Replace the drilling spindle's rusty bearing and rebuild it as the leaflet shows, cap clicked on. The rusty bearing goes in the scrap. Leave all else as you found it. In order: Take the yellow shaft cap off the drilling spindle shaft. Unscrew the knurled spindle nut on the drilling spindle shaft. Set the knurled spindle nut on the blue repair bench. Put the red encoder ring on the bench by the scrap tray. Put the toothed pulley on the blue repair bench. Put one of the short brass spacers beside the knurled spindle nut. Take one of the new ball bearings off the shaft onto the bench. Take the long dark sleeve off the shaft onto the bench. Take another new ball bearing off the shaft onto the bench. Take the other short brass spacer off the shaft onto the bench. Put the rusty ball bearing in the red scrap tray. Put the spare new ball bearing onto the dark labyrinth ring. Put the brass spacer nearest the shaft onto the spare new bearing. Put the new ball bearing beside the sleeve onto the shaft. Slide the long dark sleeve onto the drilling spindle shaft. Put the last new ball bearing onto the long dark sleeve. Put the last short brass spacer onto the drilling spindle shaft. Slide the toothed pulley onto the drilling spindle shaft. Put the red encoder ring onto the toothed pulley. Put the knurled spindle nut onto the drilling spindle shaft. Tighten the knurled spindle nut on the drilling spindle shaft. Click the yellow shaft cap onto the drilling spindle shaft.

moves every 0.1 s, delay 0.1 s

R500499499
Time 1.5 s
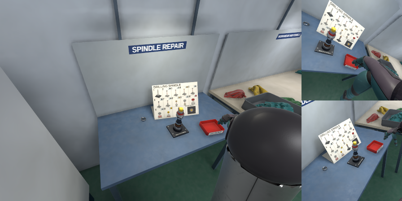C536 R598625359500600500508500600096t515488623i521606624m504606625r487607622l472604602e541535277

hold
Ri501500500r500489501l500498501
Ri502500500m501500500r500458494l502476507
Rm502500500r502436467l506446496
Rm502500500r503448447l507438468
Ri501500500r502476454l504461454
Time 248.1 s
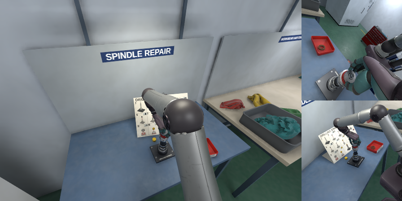C536 R519637367501600501567500426033t515522624i524570625m506570626r490543556l478542551e520552308

hold
Rt502517496i499492498m500491497
R500499499500499501500t500504500i500498500m500498500
Rt500498500i500502500m500501500
Rt500496500i500503500m500503500
R500500499500500500500t500494500i500506500m500507500r500500501l500500501
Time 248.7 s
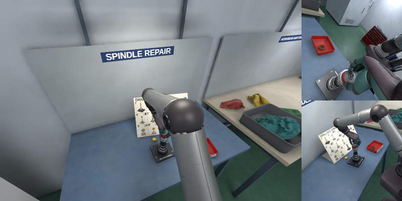C536 R519637367500600500567500426036t515521625i524571626m506572626r490543556l478542551e521552308

R501500499500498500500t500492500i499509500m500510499r500499504l500499504
R501499499500487500500t500495500i499507500m500507499r500497505l500499503
R501499499500473500500t500498500i500503500m501502499r500498506l501498505
R501499498500458500500r500500504l501499503
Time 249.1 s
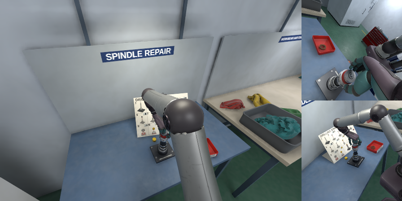C536 R519638367500600500571500429052t515513624i523580625m506581625r490541559l478541554e521552307

R501499498500447500500r500500504l500500503
R501499498500441500500l500500502
R501499499501438500500r500500502
R500499499501437500500r500500502l501500501
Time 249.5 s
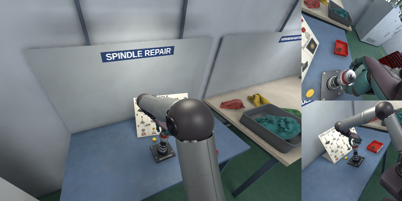C536 R519638367499600500596501472051t515513624i524580625m507580625r490541564l478540557e522545297

R500499499501437500500l501500501
R501499498501437499500
R501499498501438500500
R501499498501441500500l500499501
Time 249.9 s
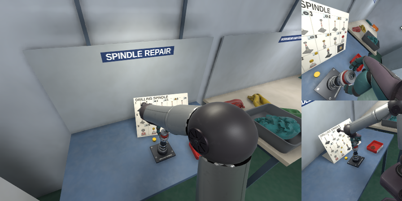C536 R519638368499600500583501556051t515513624i524580625m507580625r490540566l479540559e530537283

R501499498500445500500
R501499498500452500500
R501498499501461501500
R501498500501467501500
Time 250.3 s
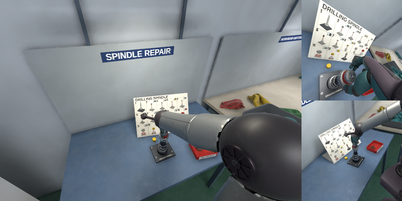C536 R519638368500600499535501594051t515513624i524580625m507580625r490540566l479539560e537534273

R502499500501470501500
R502499500501471501500
R502499500501471500500e530502507
R502499500501470500500
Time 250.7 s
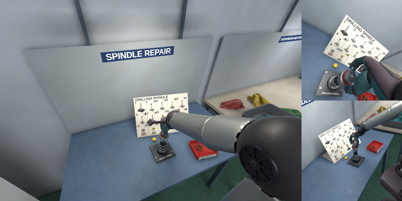C536 R519638367500600499489501599051t515513624i524580625m507580625r490540566l479539560e543534271

R501499500500469500500
R501499500500466501500
R500499499500456501500
R501498500500446501500
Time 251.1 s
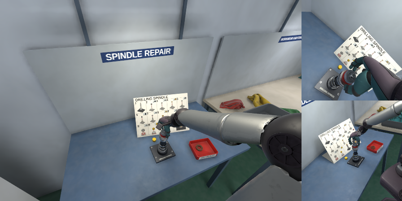C536 R519638368501600499453501588051t515513624i524580625m507580625r490540566l479539560e557536276

R502498500501440501500
R502498500501438501500e557549546
R502500499500437501500
R501500498499436500500
